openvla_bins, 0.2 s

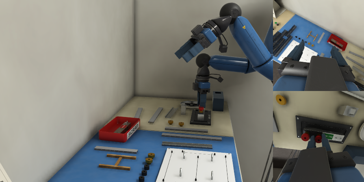R 329 70 1666, 0 98 21, -14 -21 97, 24. L 166 -126 1174, -75 66 4, -13 -21 97, 94. Base. Camera 497, 0 -98 -21

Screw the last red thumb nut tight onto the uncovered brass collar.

128 128 128 126 215 148 0 128 128 128 128 128 128 254 128 128 128
